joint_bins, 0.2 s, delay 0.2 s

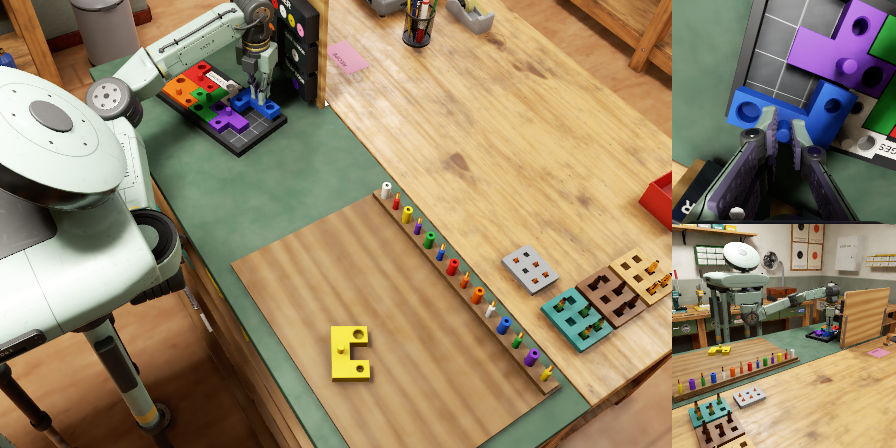R joints -81 106 78 79 -104 -105 143, 657 364 975, 0 0 -100, -59 81 0, 11. Torso joints 593. Base. Camera 130 -726 2079, 35 48 -81, 84 -54 4

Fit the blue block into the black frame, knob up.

128 127 128 130 129 129 127 17 128 128 128 128
